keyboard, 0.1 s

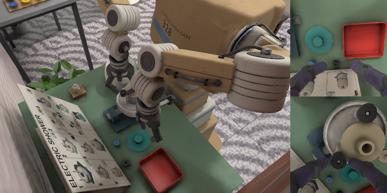R -84 669 522, 0 100 0, 100 0 0, 29, tips 0 -23 146, 0 23 147. L 8 646 337, 0 100 0, 55 0 -83, 34, tips 0 26 146, 0 -25 146. Base. Camera 831, 0 80 60, 100 0 0

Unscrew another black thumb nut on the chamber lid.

R> f1 e12
